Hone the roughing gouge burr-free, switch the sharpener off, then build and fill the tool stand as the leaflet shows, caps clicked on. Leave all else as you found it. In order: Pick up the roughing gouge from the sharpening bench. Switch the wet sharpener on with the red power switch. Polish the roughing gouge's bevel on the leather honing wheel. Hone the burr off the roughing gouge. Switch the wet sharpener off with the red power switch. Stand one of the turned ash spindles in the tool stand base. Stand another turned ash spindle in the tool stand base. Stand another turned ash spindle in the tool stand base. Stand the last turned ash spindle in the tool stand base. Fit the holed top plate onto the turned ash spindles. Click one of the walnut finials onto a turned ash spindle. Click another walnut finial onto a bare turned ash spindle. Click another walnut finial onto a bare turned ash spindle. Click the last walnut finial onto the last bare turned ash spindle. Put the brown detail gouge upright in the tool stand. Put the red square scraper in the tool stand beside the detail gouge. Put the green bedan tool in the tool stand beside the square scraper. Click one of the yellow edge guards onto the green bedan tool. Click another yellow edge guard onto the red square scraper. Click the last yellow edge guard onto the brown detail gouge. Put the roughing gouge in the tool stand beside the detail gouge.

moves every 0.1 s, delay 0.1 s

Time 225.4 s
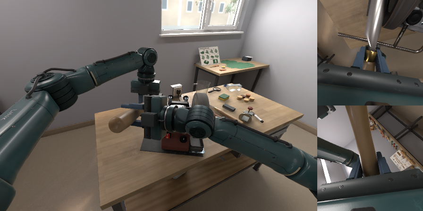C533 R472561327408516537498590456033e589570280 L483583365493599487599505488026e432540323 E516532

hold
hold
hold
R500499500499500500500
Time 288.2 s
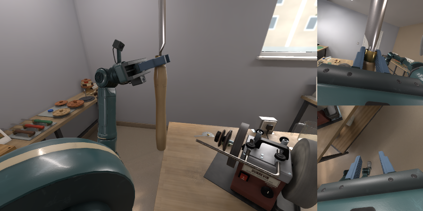C525 R612586212525595519559500420044e592549129 L522513337583469454452499412026e470600335 E559524

E600481
E566487
hold
hold
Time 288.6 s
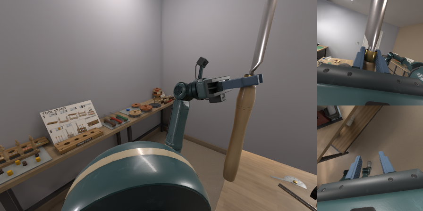C521 R600588174530595509528500404044e552551102 L559514322562469428424499435026e510602338 E579520

hold
hold
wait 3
B499501503
B498505511
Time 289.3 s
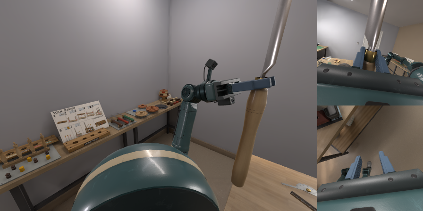C521 R599588172530595508526500403044e551551102 L561514321561469427423499436026e511602338 E580520

B497510521
B495515532
B493519542
B492523550
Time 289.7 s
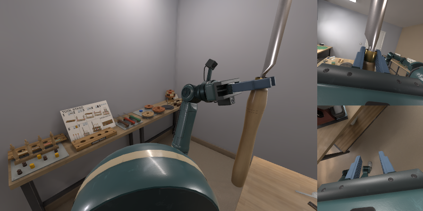C521 R599588172530595509526500403044e552551104 L561514321561469427423499436026e508602339 E580520

B491526558
B489529564
B488532570
B487533574
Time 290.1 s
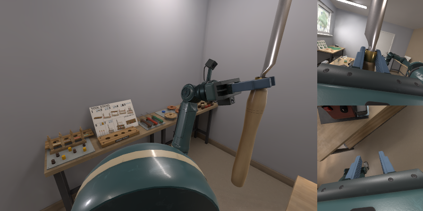C521 R599588172530595509526500403044e553551105 L561515321561469427423499436026e507602341 E580520

B487534576
B486534577
B486534577
R499499500500500500500 B487534574
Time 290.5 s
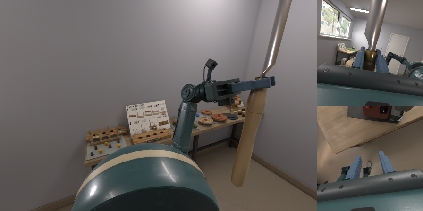C521 R599588172530595508526500403044e553551105 L561515321561469427423499436026e507602340 E580520

B488532570
B489530566
B490527561
R499500499 B491524553
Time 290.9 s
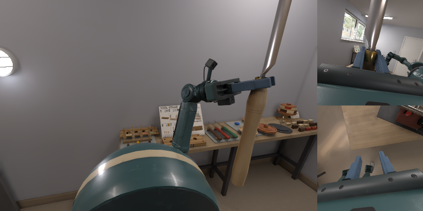C521 R599588172530595508526500403044e553551104 L561515321561469427423499436026e508602340 E580520

B493520544
B495516535
B496511525
B498506515
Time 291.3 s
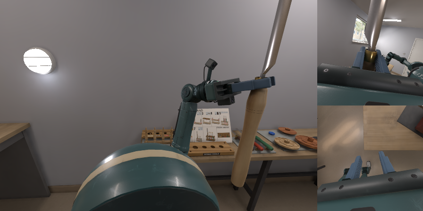C521 R599588172530595508526500403044e551551102 L561515321561469427423499436026e510602338 E580520

B500503507
B502503508
B504507516
B507512528
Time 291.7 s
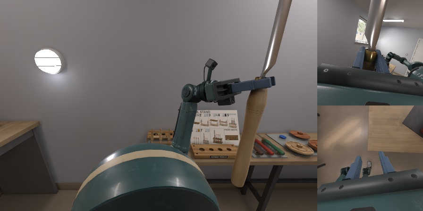C520 R599588172530595509526500403044e552551103 L561514321561469427423499436026e511602339 E580520

B510517539
B513522548
B514525557
B515528563
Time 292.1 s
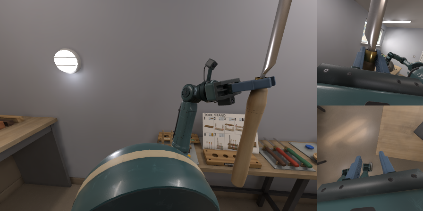C520 R599588172530595509526500403044e554551105 L561514321561469427423499436026e509602340 E580520

B517530569
B518532572
B518533575
B518534577
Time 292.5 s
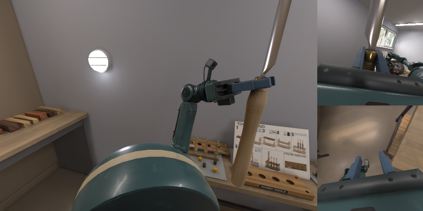C521 R599588172530595508526500403044e555551105 L561514321561469427423499436026e508602341 E580520

B518534577
B518533575
B518532572
B516529567
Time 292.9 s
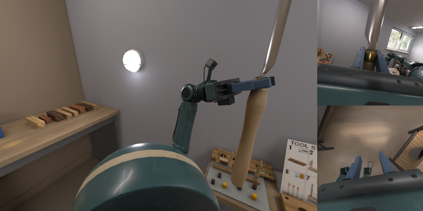C521 R599588172530595508526500403044e555551105 L561514321561469427423499436026e509602340 E580520

B514526559
B513522552
B511518543
B509514533
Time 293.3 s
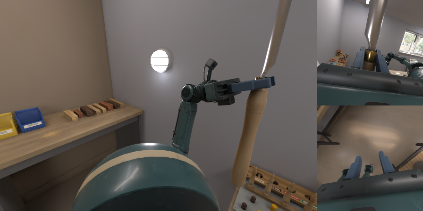C521 R599588172530595508526500403044e553551103 L561515321561469427423499436026e510602339 E580520

B506510523
B503506513
B502502506
B504501509
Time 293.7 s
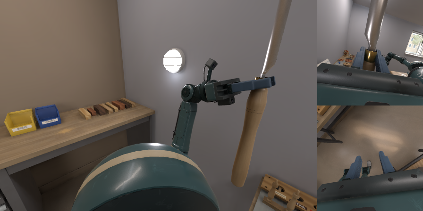C521 R599588172530595508526500403044e551551101 L561515321561469427423499436026e511602338 E580520

B509501519
B515503530
B520504539
B524506549
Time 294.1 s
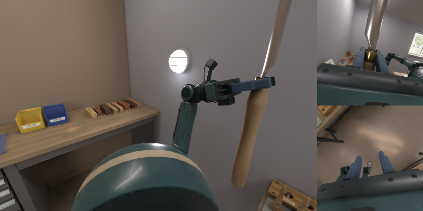C521 R599588172530595508526500403044e554551103 L561514321561469427423499436026e511602339 E580520

B527507557
B530507564
B532508568
B534509572
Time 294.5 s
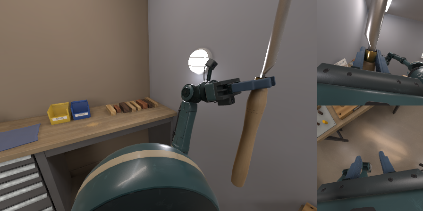C521 R599588172530595508526500403044e556551104 L561514321561469427423499436026e510602339 E580520

B536509576
B536509578
B536509578
B535509575
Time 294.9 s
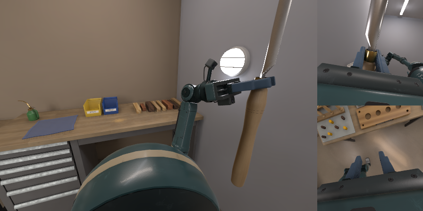C521 R599588172530595508526500403044e556551104 L561515321561469427423499436026e510602339 E580520

B534509572
B532508567
B530507562
B526506554
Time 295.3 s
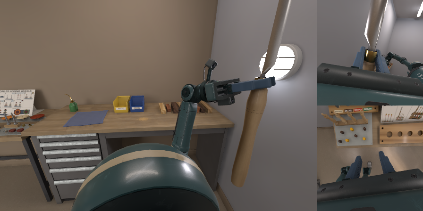C521 R599588172530595508526500403044e555551103 L561515321561469427423499436026e510602339 E580520

B521505546
B517504537
B513503527
B508501517
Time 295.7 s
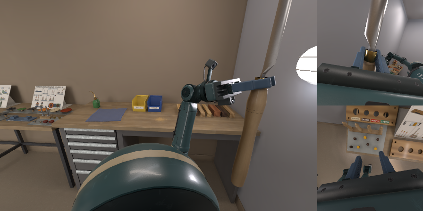C521 R599588172530595508526500403044e552551102 L561515321561469427423499436026e511602338 E580520

hold
hold
hold
hold
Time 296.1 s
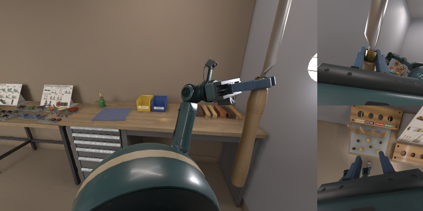C521 R599588172530595508526500403044e551551101 L561514321561469427423499436026e512602338 E580520

hold
hold
hold
E494501
E478505
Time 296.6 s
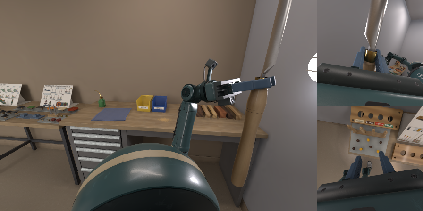C521 R599588173530595509527500404044e551551102 L560514321562469428424499435026e511602338 E580520

E452510
E423516
E396522
E372527
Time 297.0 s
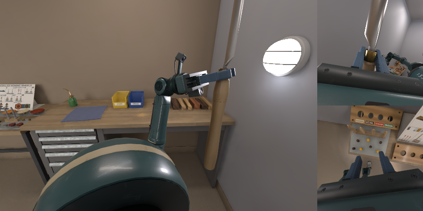C524 R610586203526595517553500415044e584549122 L531513335580469448445499417026e478600337 E563523

E353531
E341533
E335534
E337534
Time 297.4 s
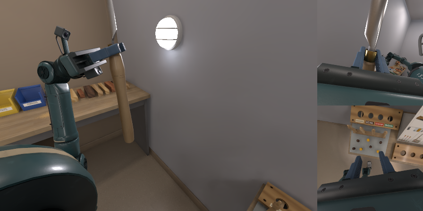C532 R599583279510595529594500467044e630546199 L455509331595469509510499400026e413597300 E524532

E345532
E360530
E380525
E407520
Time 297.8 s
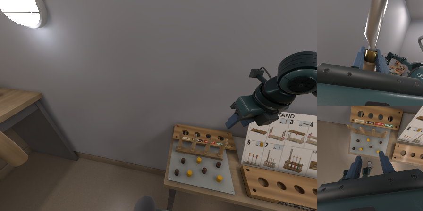C540 R547579329490595530595500530044e620543284 L400506285570469564567499426026e385594235 E488539

E437513
hold
hold
hold
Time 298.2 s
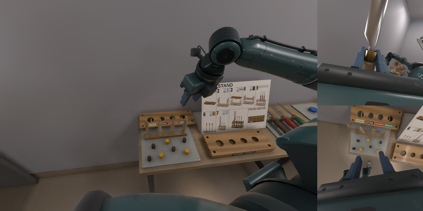C542 R524578338484595527587500550044e605542309 L390505263555469578582499442026e386592211 E475542

hold
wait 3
R500501500 L501500500
R500506500e500506500 L501505500e499506500
R500514500e500514500 L500513500e499513500
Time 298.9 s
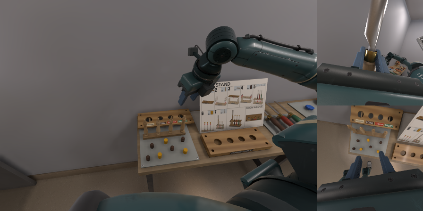C542 R524579338484595527586500550044e605541309 L390505262555469578582499443026e386593210 E475542

R501520500e500520500 L500519500e500519500
R501525500e501522499 L500524500e503523500
R500525500e501521499 L501524500e503523501
R500521500e500520500 L501520500e500520501
